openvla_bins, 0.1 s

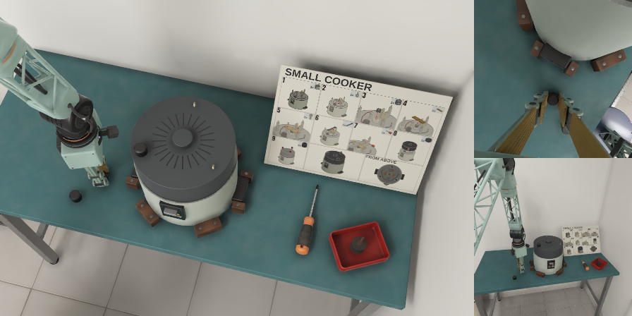R -368 44 1503, 0 44 90, 13 89 -44, 28. Base. Camera 2141, 0 -44 -90

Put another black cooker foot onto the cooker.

128 121 114 128 123 117 0 128 128 128
